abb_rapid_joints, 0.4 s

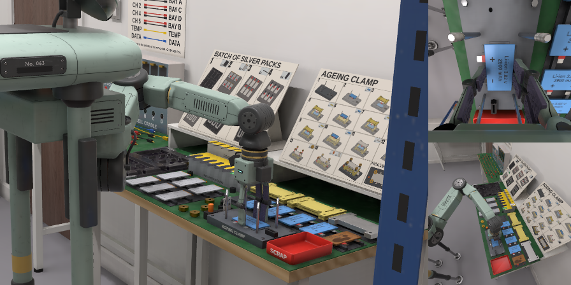R joints -52 108 85 125 72 83 -161, 602 -87 839, 0 0 -100, 100 -3 0, 47. Torso joints 583. Base. Camera -547 -1298 1424, 63 74 -23, 77 -64 4
MoveAbsJ [-51.8,108.3,85.4,125.2,72.5,83.1,-161.2], vmax, fine, tool0;
g_MoveTo 47.1;
Set_torso [583.0];
Set_base [0.0,0.0,0.0];

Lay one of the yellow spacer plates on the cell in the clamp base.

g_MoveTo 62.1;
Set_base [-0.2,0.2,0.0];
